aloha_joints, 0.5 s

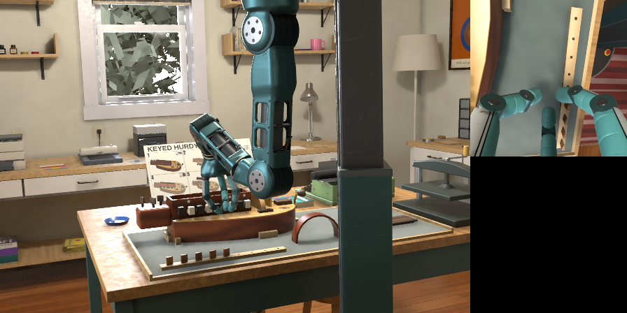R joints 38 -3 127 -34 -100 -148, 261 -245 140, -19 5 -98, -6 100 6, 20, tips 0 -18 152, 16 10 152, -16 9 153. Torso joints 727. Base. Camera -16 1230 503, 16 -98 -14, -99 -16 -3
[0.663, -0.053, 2.208, -0.586, -1.739, -2.590, 0.14, 0.000, -0.018, 0.152, 0.016, 0.010, 0.152, -0.016, 0.009, 0.153, 0.727, 0.000, 0.000, 0.000]

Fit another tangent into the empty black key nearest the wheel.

[0.486, -0.264, 2.151, -0.602, -1.590, -2.293, 0.13, 0.000, -0.018, 0.152, 0.016, 0.009, 0.152, -0.016, 0.009, 0.153, 0.727, 0.000, 0.000, -0.001]
